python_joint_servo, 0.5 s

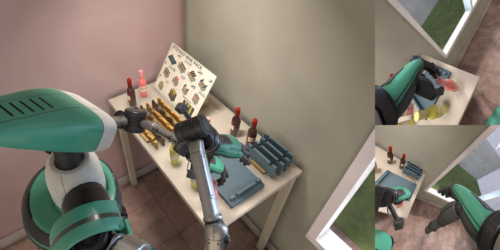R joints 101 52 -56 122 -100 108 -117, 397 -153 437, 0 0 -100, 100 0 0, 96, tips 15 -12 123, 21 106 124, 4 106 125, -13 107 122, -28 104 102. L joints 59 21 -63 112 35 -90 50, 440 -51 181, -1 0 -100, -92 39 1, 30, tips 15 -26 124, 24 -71 125, 6 -71 125, -10 -40 66, -21 -39 59. Torso joints 343. Base. Camera 87 -576 1093, 31 64 -70, 91 -42 1
right.servo_j([1.757, 0.900, -0.971, 2.121, -1.737, 1.887, -2.037])
right.gripper.move(0.096)
right.move_thumb(0.015, -0.012, 0.123)
right.move_index(0.021, 0.106, 0.124)
right.move_middle(0.004, 0.106, 0.125)
right.move_ring(-0.013, 0.107, 0.122)
right.move_little(-0.028, 0.104, 0.102)
left.servo_j([1.031, 0.362, -1.103, 1.956, 0.610, -1.570, 0.871])
left.gripper.move(0.030)
left.move_thumb(0.015, -0.026, 0.124)
left.move_index(0.024, -0.071, 0.125)
left.move_middle(0.006, -0.071, 0.125)
left.move_ring(-0.010, -0.040, 0.066)
left.move_little(-0.021, -0.039, 0.059)
torso.move(0.343)
base.move(0.000, 0.000, 0.000)

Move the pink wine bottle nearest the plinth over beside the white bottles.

left.servo_j([1.014, 0.366, -1.115, 1.952, 0.592, -1.551, 0.877])
left.gripper.move(0.027)
left.move_thumb(0.016, -0.029, 0.125)
left.move_index(0.021, -0.064, 0.125)
left.move_middle(0.004, -0.064, 0.126)
left.move_ring(-0.010, -0.040, 0.067)
left.move_little(-0.021, -0.039, 0.060)
